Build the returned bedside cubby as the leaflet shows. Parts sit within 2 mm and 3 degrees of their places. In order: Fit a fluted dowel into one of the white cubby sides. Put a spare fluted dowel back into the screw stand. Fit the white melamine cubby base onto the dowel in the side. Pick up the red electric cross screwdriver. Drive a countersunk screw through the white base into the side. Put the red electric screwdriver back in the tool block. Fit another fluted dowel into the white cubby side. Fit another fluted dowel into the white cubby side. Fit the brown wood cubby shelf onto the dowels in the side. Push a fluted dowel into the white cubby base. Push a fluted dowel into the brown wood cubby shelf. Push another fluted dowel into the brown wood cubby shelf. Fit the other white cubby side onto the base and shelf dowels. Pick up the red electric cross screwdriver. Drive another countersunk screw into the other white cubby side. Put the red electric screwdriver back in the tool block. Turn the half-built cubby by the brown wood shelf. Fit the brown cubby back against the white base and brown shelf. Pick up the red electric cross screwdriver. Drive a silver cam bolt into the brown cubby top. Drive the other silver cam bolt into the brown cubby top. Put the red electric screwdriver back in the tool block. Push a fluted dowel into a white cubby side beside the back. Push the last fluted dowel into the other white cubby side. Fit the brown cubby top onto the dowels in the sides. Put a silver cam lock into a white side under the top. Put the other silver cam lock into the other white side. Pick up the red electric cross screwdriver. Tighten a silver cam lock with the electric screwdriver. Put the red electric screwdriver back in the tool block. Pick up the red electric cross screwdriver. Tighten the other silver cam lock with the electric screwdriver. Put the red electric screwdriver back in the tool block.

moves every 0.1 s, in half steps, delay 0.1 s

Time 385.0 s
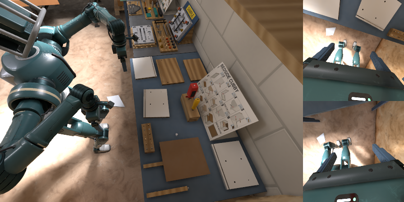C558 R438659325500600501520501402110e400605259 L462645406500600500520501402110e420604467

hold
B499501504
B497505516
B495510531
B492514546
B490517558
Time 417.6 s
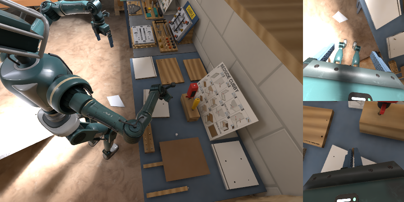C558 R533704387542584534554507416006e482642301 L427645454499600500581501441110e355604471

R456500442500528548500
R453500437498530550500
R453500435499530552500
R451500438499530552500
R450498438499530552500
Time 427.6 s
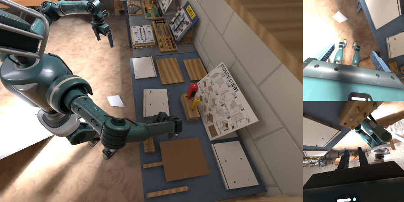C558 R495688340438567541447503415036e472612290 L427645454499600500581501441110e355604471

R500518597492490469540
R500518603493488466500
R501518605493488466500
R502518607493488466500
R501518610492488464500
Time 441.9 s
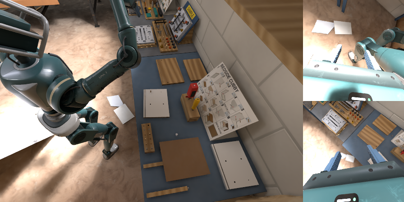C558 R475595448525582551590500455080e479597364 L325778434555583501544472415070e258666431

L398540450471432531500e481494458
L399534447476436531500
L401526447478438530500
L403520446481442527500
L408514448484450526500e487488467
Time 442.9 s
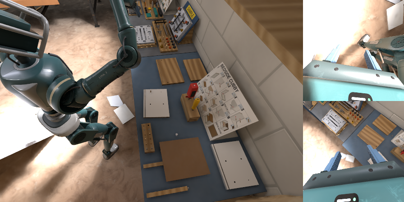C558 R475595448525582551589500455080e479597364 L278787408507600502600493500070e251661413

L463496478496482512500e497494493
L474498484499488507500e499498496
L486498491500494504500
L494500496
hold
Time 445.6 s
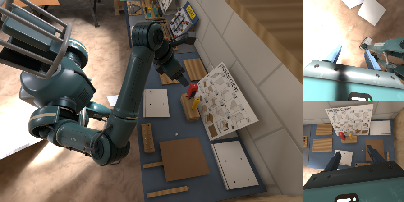C558 R528595330555582517529500404080e470597269 L357786447500600500576500435070e347660468

B509488441
B508490448
B507492456
B506493464
B504495473
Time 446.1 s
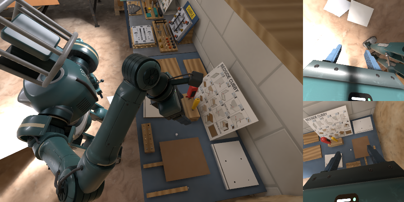C558 R526595299557582507511500401080e458597250 L379786446500600500563500422070e374660469

B503497482
hold
hold
hold
hold
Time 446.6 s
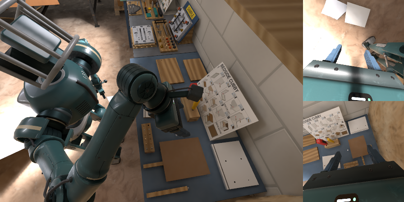C558 R525595294557582505508500400080e455597248 L383786446500600500560500420070e378660469

hold
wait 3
R500506500 L500504500
R500512500e500512500 L500512500e500512500
R500518500e501520502 L500520500e501520502
R500524500e501526502 L500524500e501526502
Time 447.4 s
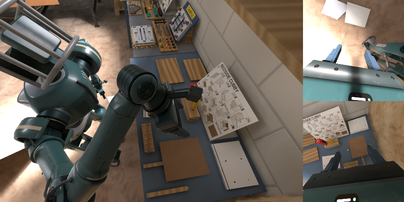C558 R525597294557582505508500400080e455599248 L383788446500600500560500420070e378662468

R500530500e500530500 L500530500e500530500
R500536500e500536500 L500536500e500536500
R500544500e499542498 L500544500e499542498
R500550500e500546496 L500548500e499548496
R500548500e500544496 L500548500e499546496
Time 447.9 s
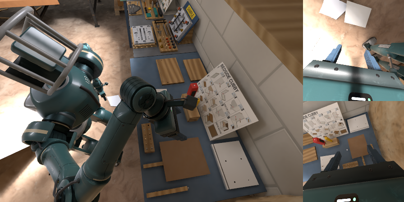C558 R525607294557582505508500400080e455609247 L383798446500600500560500420070e378673468

R500540500e500540500 L500542500e500540500
R500540500e500540500 L500540500e501540502
R500540500e500540500 L501540502e501540502
R500540500e500540500 L500540500e501540502
R500540500e500540500 L500540500e501540502
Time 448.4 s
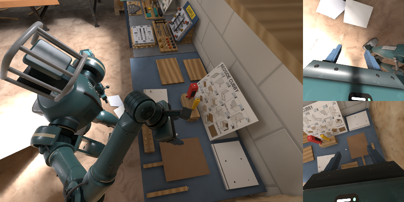C558 R525619294557582505508500400080e455621247 L383811446500600500560500420070e378684468

R500542500e500542500 L502542499e500542500
R500542500e500542500 L500542500e500542500
R500544500e500544500 L500544500e499544498
R500542500e500542500 L500540500e500540500
R500540500e500540500 L500540500e500540500
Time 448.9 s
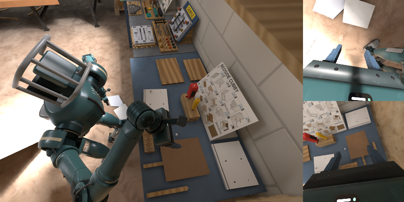C558 R525631294557582505508500400080e455632247 L383822446500600500560500420070e378696468

R500538500e501538502 L500538500e501538502
R500540500e500540500 L500542500e500542500
R500542500e500542500 L501542502e500542500
R500540500e500542500 L500540500e500540500
R500540500e500540500 L500538500e500540500
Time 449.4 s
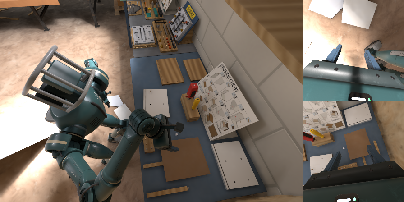C558 R525641294557582505508500400080e455643247 L383833446500600500560500420070e378707468

R500540500e500538500 L500538500e500538500
R500540500e500540500 L500540500e500540500
R500538500e501540502 L500540500e500540500
R500538500e501540502 L500540500e500540500
R500542500e500540500 L500542500e500542500
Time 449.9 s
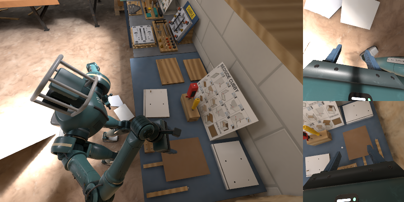C558 R525652294557582505508500400080e455654247 L383843446500600500560500420070e378718468

R500542500e500540500 L500540500e500542500
R500542500e500542500 L500542500e500542500
R500540500e500542500 L500540500e501540502
R500540500e500542500 L500540500e500542500
R500542500e500540500 L500542500e500542500
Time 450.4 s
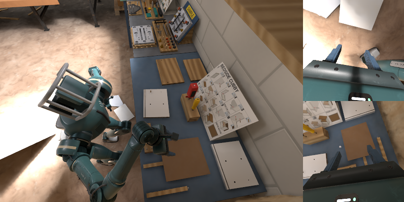C558 R525663294557582505508500400080e455665247 L383854446500600500560500420070e378729468

R500542500e500542500 L500542500e500542500
R500540500e500540500 L500540500e500540500
R500540500e500540500 L500540500e500540500
R500542500e500540500 L500542500e500542500
R500542500e500542500 L500542500e500542500
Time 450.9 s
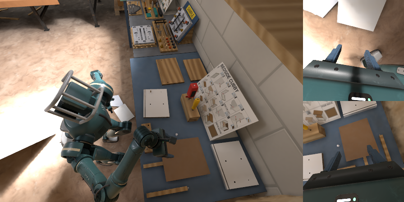C558 R525674294557582505508500400080e455677247 L383866446500600500560500420070e378740468

R500542500e500542500 L500542500e500542500
R500540500e500542500 L500540500e500540500
R500540500e500540500 L500540500e500540500
R500540500e500540500 L500540500e500540500
R500538500e501538502 L500538500e501538502
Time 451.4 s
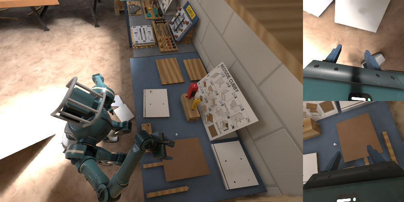C558 R525687294557582505508500400080e455688247 L383878446500600500560500420070e378751468

R500532500e500536504 L500532500e501534504
R500524500e500530506 L500524500e502526506
R500518500e500520504 L500518500e501518502
R500512500e500512500 L500512500e500512500
hold
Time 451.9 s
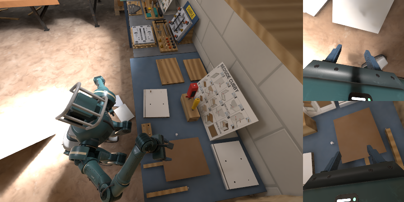C558 R525692294557582505508500400080e455695248 L383884446500600500560500420070e378758469

hold
hold
L500508500500500500530
L503518501
L507538501
L512556502
